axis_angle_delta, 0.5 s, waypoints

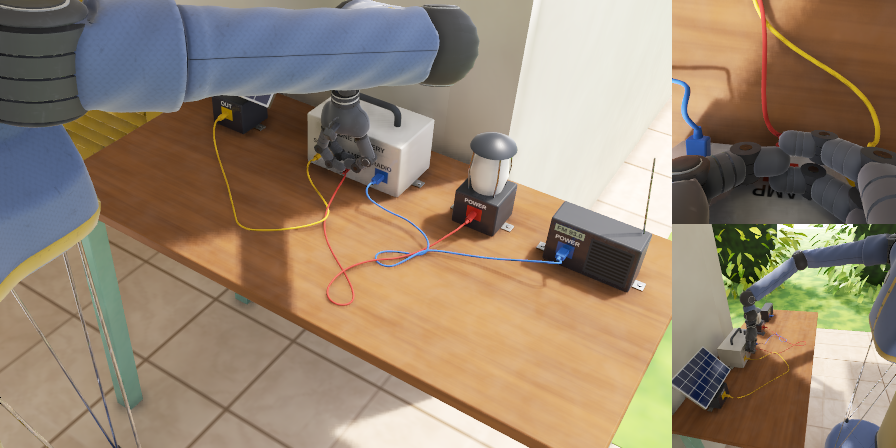R 820 -125 48, 7 1 -100, -11 99 0, 0, tips 0 -7 155, 15 5 159, -15 -2 153. Base. Camera -352 -986 1068, 62 47 -63, 61 -79 2

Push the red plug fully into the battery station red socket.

position: 0.1 -0.1 0.1; rotation: -0.52 0.84 0.18 0.4; gripper: 2.1; thumb: 0.0 -1.6 0.3; index: 0.0 1.8 0.1; middle: 0.0 2.4 0.7
base: 0.1 0.0 0.0
